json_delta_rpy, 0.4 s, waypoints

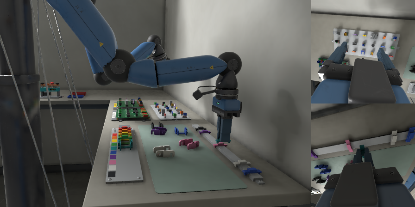R 611 -217 53, 0 0 -100, 10 -99 0, 12. L 493 391 181, 39 16 -91, 3 -99 -16, 94. Base. Camera 368 -916 278, 4 98 -17, 100 -4 2

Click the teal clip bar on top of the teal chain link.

{"right": {"position": {"x": -152.1, "y": 14.9, "z": 15.7}, "grip": 0.00}, "left": {"position": {"x": -0.8, "y": -0.1, "z": 0.5}, "rotation": {"roll": 0.0, "pitch": -0.1, "yaw": 0.0}}, "base": {"forward": 0.1, "left": 0.1, "turn_left": 0.0}}
